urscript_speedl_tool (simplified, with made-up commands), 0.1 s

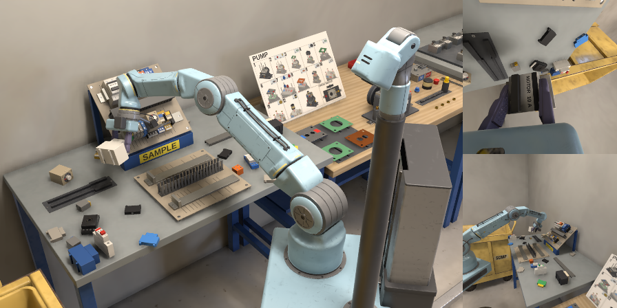R -349 921 1433, -12 84 -53, 82 -22 -53, 44. Base. Camera 1089, -2 55 83, 100 3 0

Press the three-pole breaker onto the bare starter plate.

speedl(in_tool([0.011, 0.007, -0.009, 0.11, -0.08, 0.72]), a=5)
rq_move(132)
set_base([0.000, 0.000, 0.00])
